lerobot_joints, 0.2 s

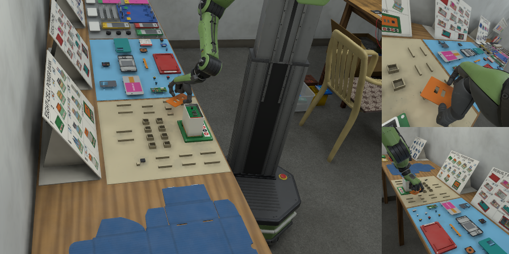R joints -28 31 97 -93 143, 174 -447 56, 9 -8 -99, -67 -74 1, 31, tips 15 15 110, 16 78 111, 6 45 64, -10 43 57. Torso joints 905. Base. Camera 1548 -479 922, -81 6 -59, 0 99 10
{"j1.pos": -27.6, "j2.pos": 31.1, "j3.pos": 97.1, "j4.pos": -93.0, "j5.pos": 143.2, "grip.pos": 32, "thumb_x.pos": 15.1, "thumb_y.pos": 15.4, "thumb_z.pos": 110.4, "index_x.pos": 15.7, "index_y.pos": 78.0, "index_z.pos": 110.8, "middle_x.pos": 6.3, "middle_y.pos": 44.8, "middle_z.pos": 64.3, "ring_x.pos": -10.0, "ring_y.pos": 42.6, "ring_z.pos": 57.1, "t1.pos": 905.1, "forward.pos": 0.0, "left.pos": 0.0, "turn_left.pos": 0.0}

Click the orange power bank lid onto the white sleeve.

{"j1.pos": -29.6, "j2.pos": 33.6, "j3.pos": 105.1, "j4.pos": -95.9, "j5.pos": 138.7, "grip.pos": 16, "thumb_x.pos": 16.5, "thumb_y.pos": 32.3, "thumb_z.pos": 106.5, "index_x.pos": 18.7, "index_y.pos": 61.9, "index_z.pos": 105.7, "middle_x.pos": 6.3, "middle_y.pos": 44.8, "middle_z.pos": 63.5, "ring_x.pos": -10.0, "ring_y.pos": 42.6, "ring_z.pos": 57.0, "t1.pos": 905.1, "forward.pos": 0.0, "left.pos": 0.0, "turn_left.pos": 0.0}
